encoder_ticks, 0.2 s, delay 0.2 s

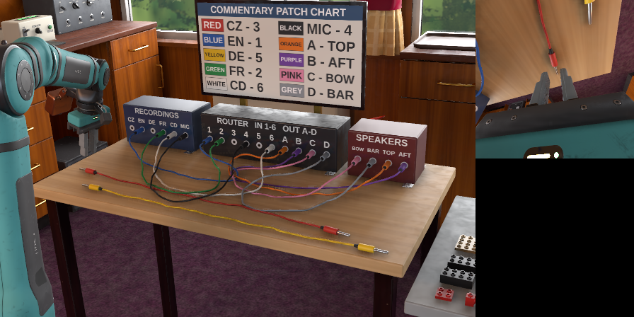R joints -42 3 104 12 66 -63, 511 463 73, -4 22 -97, -98 -18 0, 21. Camera -293 -977 648, 64 68 -36, 71 -70 -5
1571,2084,3230,2186,2803,1336,21

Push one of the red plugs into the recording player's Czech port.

1571,2099,3273,2192,2749,1318,16
